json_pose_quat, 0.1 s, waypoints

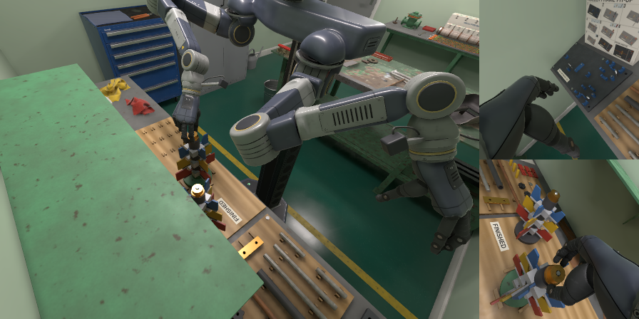R 400 38 263, 0 -1 -100, 66 75 -1, 39, tips 14 19 124, 24 73 125, 6 75 125, -10 41 61, -22 39 55. L 179 619 423, 0 0 -100, 2 -100 0, 96, tips 15 12 123, 21 -106 124, 4 -106 125, -13 -107 122, -28 -104 102. Base. Camera 585 617 791, -38 -56 -74, -86 50 7
{"right": {"position": [0.400, 0.038, 0.263], "rotation": [0.001, 0.355, 0.935, -0.005], "gripper": 0.039, "thumb": [0.014, 0.019, 0.124], "index": [0.024, 0.073, 0.125], "middle": [0.006, 0.075, 0.125], "ring": [-0.010, 0.041, 0.061], "little": [-0.022, 0.039, 0.055]}, "left": {"position": [0.179, 0.619, 0.423], "rotation": [0.001, 1.000, 0.010, -0.002], "gripper": 0.096, "thumb": [0.015, 0.012, 0.123], "index": [0.021, -0.106, 0.124], "middle": [0.004, -0.106, 0.125], "ring": [-0.013, -0.107, 0.122], "little": [-0.028, -0.104, 0.102]}, "base": [0.000, 0.000, 0.000]}

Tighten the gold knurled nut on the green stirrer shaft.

{"right": {"position": [0.400, 0.038, 0.264], "rotation": [0.000, 0.188, 0.982, -0.004], "middle": [0.006, 0.074, 0.125], "ring": [-0.010, 0.041, 0.064], "little": [-0.021, 0.039, 0.058]}, "left": {"position": [0.179, 0.621, 0.423], "rotation": [0.001, 1.000, 0.008, -0.002]}, "base": [0.000, -0.001, 0.000]}
